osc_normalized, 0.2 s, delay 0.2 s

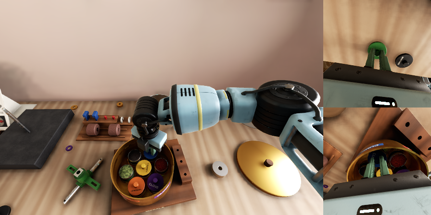R 428 41 75, 1 0 -100, -50 -87 -1, 15. L 256 611 23, 0 0 -100, 0 -100 0, 14. Base. Head 0 44. Camera 163 -1 557, 72 0 -69, 0 -100 0

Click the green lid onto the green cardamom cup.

[0.000, 0.001, 0.004, 0.000, 0.000, 0.000, 0.87, 0.000, -0.003, 0.082, 0.000, 0.000, 0.000, 0.87, 0.000, 0.000, 0.000, 0.000, 0.000]
